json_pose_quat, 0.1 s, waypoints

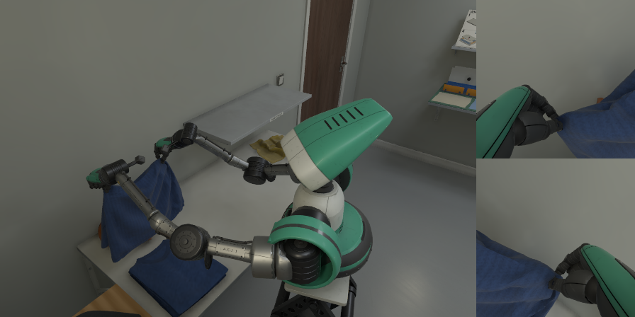R 644 -153 441, 23 -7 -97, 94 -24 24, 0, tips 16 51 123, 14 69 125, 6 46 63, -10 43 56, -22 42 51. L 734 84 444, 23 -10 -97, -89 38 -25, 0, tips 16 -51 123, 15 -66 125, 6 -45 64, -10 -42 56, -22 -42 51. Base. Camera -47 826 1170, 30 -79 -53, -94 -34 -2
{"right": {"position": [0.644, -0.153, 0.441], "rotation": [0.101, 0.786, 0.606, 0.070], "gripper": 0.000, "thumb": [0.016, 0.051, 0.123], "index": [0.014, 0.069, 0.125], "middle": [0.006, 0.046, 0.063], "ring": [-0.010, 0.043, 0.056], "little": [-0.022, 0.042, 0.051]}, "left": {"position": [0.734, 0.084, 0.444], "rotation": [0.068, -0.546, 0.828, -0.108], "gripper": 0.000, "thumb": [0.016, -0.051, 0.123], "index": [0.015, -0.066, 0.125], "middle": [0.006, -0.045, 0.064], "ring": [-0.010, -0.042, 0.056], "little": [-0.022, -0.042, 0.051]}, "base": [0.000, 0.000, 0.000]}

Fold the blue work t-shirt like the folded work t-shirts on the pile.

{"right": {"position": [0.646, -0.156, 0.439], "rotation": [0.069, 0.789, 0.608, 0.050], "thumb": [0.018, 0.070, 0.114], "index": [0.019, 0.047, 0.118], "middle": [0.006, 0.045, 0.063], "ring": [-0.011, 0.043, 0.056], "little": [-0.021, 0.041, 0.051]}, "left": {"position": [0.738, 0.087, 0.441], "rotation": [0.047, -0.552, 0.830, -0.072], "thumb": [0.017, -0.070, 0.114], "index": [0.019, -0.044, 0.118], "middle": [0.006, -0.045, 0.063], "ring": [-0.010, -0.042, 0.057], "little": [-0.021, -0.041, 0.051]}, "base": [0.000, 0.000, 0.001]}
